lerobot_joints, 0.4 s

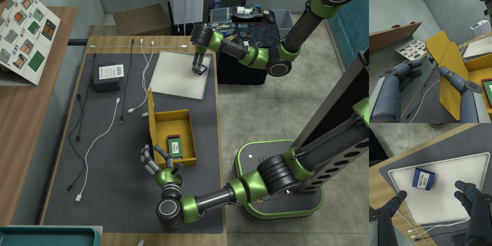R joints 12 6 107 -43 -110 -96, 473 -378 889, 8 -2 -100, 35 94 0, 96, tips 0 -57 146, 12 56 147, -12 56 147. L joints 14 33 60 68 -110 -41, 696 137 1032, 43 -90 6, -66 -36 -65, 33, tips 0 26 145, 12 -25 147, -12 -24 147. Torso joints 637. Base. Camera 611 546 1890, -3 -51 -86, -100 8 -1
{"right_j1.pos": 12.1, "right_j2.pos": 6.2, "right_j3.pos": 107.4, "right_j4.pos": -42.9, "right_j5.pos": -109.7, "right_j6.pos": -96.2, "right_grip.pos": 76, "right_thumb_x.pos": 0.0, "right_thumb_y.pos": -57.3, "right_thumb_z.pos": 145.5, "right_index_x.pos": 11.5, "right_index_y.pos": 56.1, "right_index_z.pos": 147.0, "right_middle_x.pos": -11.5, "right_middle_y.pos": 56.1, "right_middle_z.pos": 147.1, "left_j1.pos": 14.2, "left_j2.pos": 33.3, "left_j3.pos": 59.6, "left_j4.pos": 67.7, "left_j5.pos": -109.7, "left_j6.pos": -40.7, "left_grip.pos": 26, "left_thumb_x.pos": 0.0, "left_thumb_y.pos": 25.5, "left_thumb_z.pos": 145.1, "left_index_x.pos": 11.5, "left_index_y.pos": -24.7, "left_index_z.pos": 146.8, "left_middle_x.pos": -11.5, "left_middle_y.pos": -24.2, "left_middle_z.pos": 146.8, "t1.pos": 636.7, "forward.pos": 0.0, "left.pos": 0.0, "turn_left.pos": 0.0}

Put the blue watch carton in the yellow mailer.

{"right_j1.pos": 14.9, "right_j2.pos": 5.8, "right_j3.pos": 107.5, "right_j4.pos": -42.8, "right_j5.pos": -109.8, "right_j6.pos": -93.6, "right_grip.pos": 76, "right_thumb_x.pos": 0.0, "right_thumb_y.pos": -58.1, "right_thumb_z.pos": 144.8, "right_index_x.pos": 11.5, "right_index_y.pos": 56.4, "right_index_z.pos": 146.9, "right_middle_x.pos": -11.5, "right_middle_y.pos": 56.5, "right_middle_z.pos": 147.0, "left_j1.pos": 14.2, "left_j2.pos": 33.4, "left_j3.pos": 59.6, "left_j4.pos": 67.7, "left_j5.pos": -109.7, "left_j6.pos": -40.7, "left_grip.pos": 26, "left_thumb_x.pos": 0.0, "left_thumb_y.pos": 25.5, "left_thumb_z.pos": 145.1, "left_index_x.pos": 11.5, "left_index_y.pos": -24.8, "left_index_z.pos": 146.8, "left_middle_x.pos": -11.5, "left_middle_y.pos": -25.0, "left_middle_z.pos": 146.8, "t1.pos": 636.7, "forward.pos": -0.1, "left.pos": 0.0, "turn_left.pos": 0.0}
